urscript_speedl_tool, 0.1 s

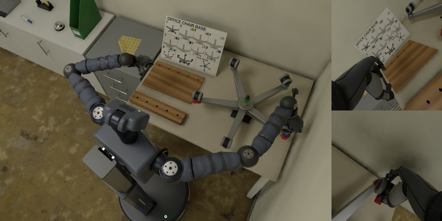R 489 1341 579, -22 97 9, 86 24 -46, 46, tips 15 17 124, 24 78 125, 6 79 125, -10 43 56, -22 42 51. L -250 1308 965, 0 100 0, -68 0 -73, 28, tips 16 -17 107, 16 -77 107, 6 -43 74, -10 -40 66, -21 -39 60. Base. Camera 2300, -9 88 46, 99 11 0

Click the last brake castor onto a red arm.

speedl(in_tool([-0.001, 0.004, 0.003, 0.00, 0.00, 0.00]), a=5) # right
rq_move(171) # right
set_thumb([0.000, 0.000, 0.000]) # right
set_index([0.000, -0.012, -0.001]) # right
set_middle([0.000, 0.000, 0.000]) # right
set_ring([0.000, 0.000, 0.000]) # right
set_little([0.000, 0.000, 0.000]) # right
speedl(in_tool([0.000, 0.000, 0.000, 0.00, 0.00, 0.00]), a=5) # left
rq_move(181) # left
set_thumb([0.000, 0.000, 0.000]) # left
set_index([0.000, 0.000, 0.000]) # left
set_middle([0.000, 0.000, 0.000]) # left
set_ring([0.000, 0.000, 0.000]) # left
set_little([0.000, 0.000, 0.000]) # left
set_base([0.000, 0.000, 0.00])
